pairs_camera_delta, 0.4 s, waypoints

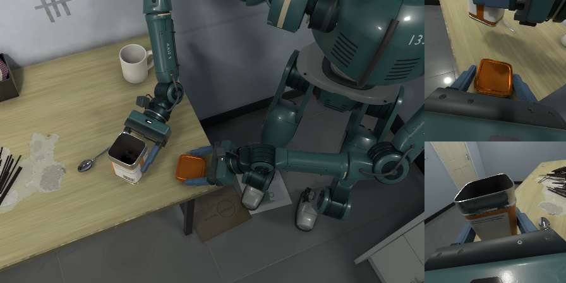R -208 49 1055, -45 86 -26, -89 -41 17, 73. L -53 71 1142, -86 15 49, 14 -85 51, 81. Camera 1054, 7 -50 -86

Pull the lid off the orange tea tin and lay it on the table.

R: position x=+0 y=+0 z=-1 rotation rx=-0.1 ry=-0.6 rz=-0.6 grip=-10 | L: position x=-1 y=+4 z=+9 grip=-9
